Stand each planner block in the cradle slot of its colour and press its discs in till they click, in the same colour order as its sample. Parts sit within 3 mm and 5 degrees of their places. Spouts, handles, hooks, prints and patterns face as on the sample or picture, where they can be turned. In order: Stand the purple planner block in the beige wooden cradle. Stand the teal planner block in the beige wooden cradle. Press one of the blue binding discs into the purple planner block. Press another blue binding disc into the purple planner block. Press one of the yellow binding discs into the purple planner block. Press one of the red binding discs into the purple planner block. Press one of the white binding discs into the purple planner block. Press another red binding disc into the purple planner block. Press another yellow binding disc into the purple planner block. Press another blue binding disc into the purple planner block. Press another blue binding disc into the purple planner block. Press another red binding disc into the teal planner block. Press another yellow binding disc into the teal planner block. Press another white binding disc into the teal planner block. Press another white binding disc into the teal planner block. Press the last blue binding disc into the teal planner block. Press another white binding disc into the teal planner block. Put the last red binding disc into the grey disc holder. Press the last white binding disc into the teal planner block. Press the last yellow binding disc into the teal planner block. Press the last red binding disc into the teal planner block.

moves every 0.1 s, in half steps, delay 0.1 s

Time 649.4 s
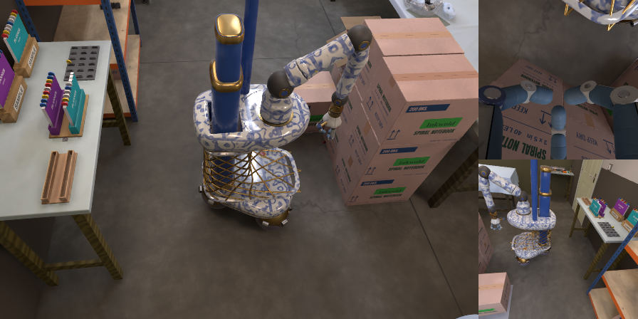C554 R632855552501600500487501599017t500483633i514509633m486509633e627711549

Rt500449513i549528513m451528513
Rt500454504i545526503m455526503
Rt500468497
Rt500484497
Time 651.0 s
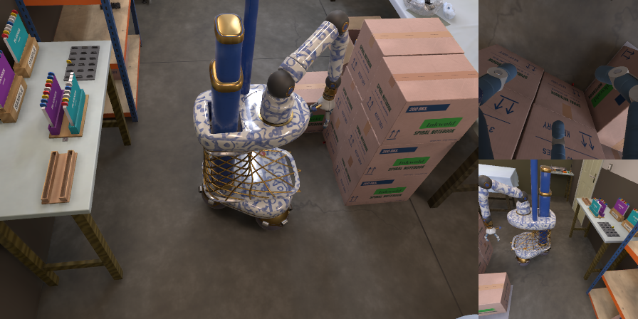C554 R631861589501600499488501599097t500439647i547528647m453527647e613718584

R512522588505496480500t500508500i490494500m510494500
R514522577506494469500t500508500i490494500m510494500
R518522570509494464500t500508500i490494500m511494500
R520522569509494464500t500509500i489494500m511494500
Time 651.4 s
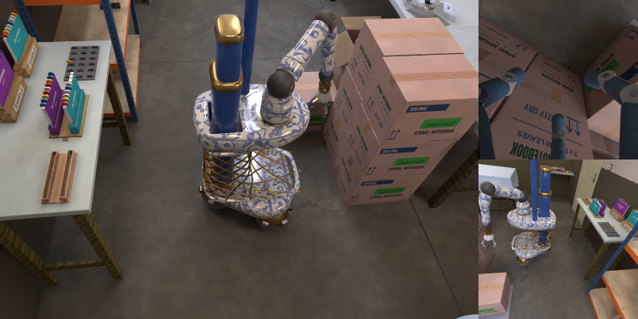C554 R635866607516599502485500599072t500449647i536521647m465520647e605725596

R524522567508494461500t500512500i489494500m511494500e500542521
R524526567508494461500t500512500i489493500m511494500e487552531
R526526568508494461500t500513500i489493500m511493500
R527526566507494463500t500513500i489494500m510494500
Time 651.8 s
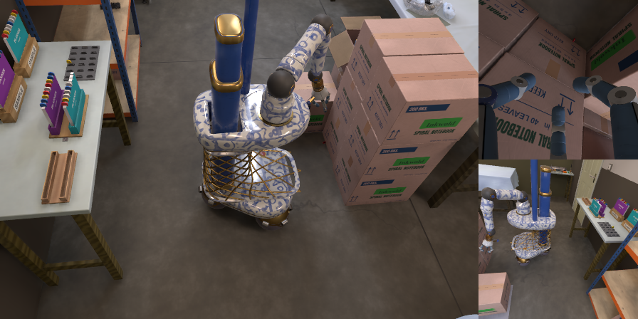C554 R640872621541591509480499598043t500463647i523513647m478513647e603733601

R526524563508494466500t500513499i494497499m506497499
R524524558507494467500t500513499i496498499m504498499
R519518543506494473500t500504498i494496497m506497497
R512512528504496481500t500511495i482489490m518489490
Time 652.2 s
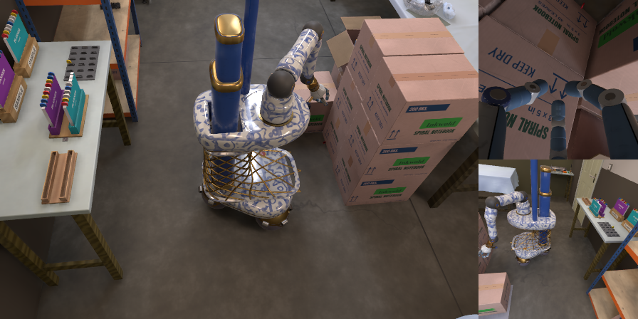C554 R646877634560579515477500597020t500479646i515509646m486508646e597747608

R508506514503498490500t500503501i500500501m500500501
R502502504t500500502m495503503
R503498499501500498500t500499503i507505504
R501498498
